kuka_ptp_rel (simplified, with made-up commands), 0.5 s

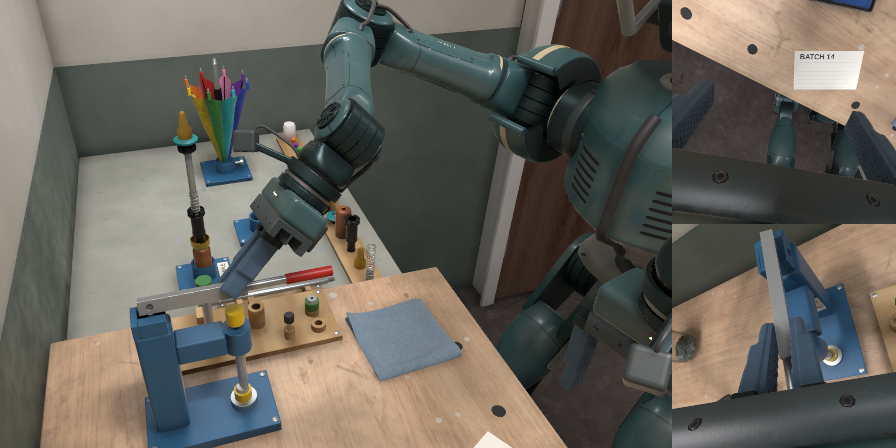R joints 115 33 -108 93 -114 61 -87, 636 -138 1011, 74 2 -67, -26 -92 -31, 12. L joints 126 46 -107 98 -64 97 -130, 443 224 1030, 0 0 -100, 0 -100 0, 110. Torso joints 287. Base. Camera 824 343 1440, -46 -68 -57, -83 55 1

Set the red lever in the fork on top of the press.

R: PTP_REL {A1 0.48, A2 -9.32, A3 -3.83, A4 -6.59, A5 1.61, A6 9.11, A7 -7.67}
R: GRIP(0.0)
L: PTP_REL {A1 0.01, A2 -0.08, A3 0.00, A4 -0.03, A5 0.02, A6 0.01, A7 0.04}
